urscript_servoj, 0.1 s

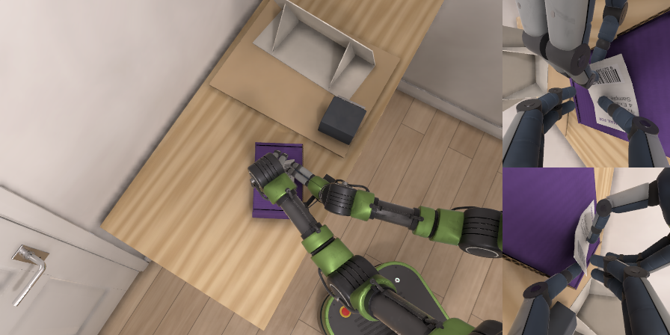R joints -44 25 60 -22 -70 24, 633 168 913, 86 22 -45, 36 37 86, 12, tips 0 -15 146, 12 14 146, -12 14 146. L joints 7 24 70 3 -92 -61, 674 203 918, 41 -56 -72, -43 58 -69, 32, tips 0 26 146, 12 -23 147, -12 -23 146. Torso joints 726. Base. Camera 323 486 2144, 29 -16 -94, -48 -88 0
servoj([-0.7612, 0.4318, 1.0527, -0.3778, -1.2184, 0.4213]) # right
rq_move(231) # right
set_thumb([0.000, -0.015, 0.146]) # right
set_index([0.012, 0.014, 0.146]) # right
set_middle([-0.012, 0.014, 0.146]) # right
servoj([0.1233, 0.4273, 1.2163, 0.0601, -1.6066, -1.0567]) # left
rq_move(190) # left
set_thumb([0.000, 0.026, 0.146]) # left
set_index([0.012, -0.023, 0.147]) # left
set_middle([-0.012, -0.023, 0.146]) # left
set_torso([0.726])
set_base([0.000, 0.000, 0.0000])

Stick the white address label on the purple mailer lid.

servoj([-0.7612, 0.4323, 1.0517, -0.3774, -1.2181, 0.4216]) # right
servoj([0.1217, 0.4252, 1.1787, 0.0617, -1.5667, -1.0583]) # left
rq_move(194) # left
set_thumb([0.000, 0.024, 0.145]) # left
set_index([0.012, -0.023, 0.146]) # left
set_base([0.000, 0.000, -0.0003])
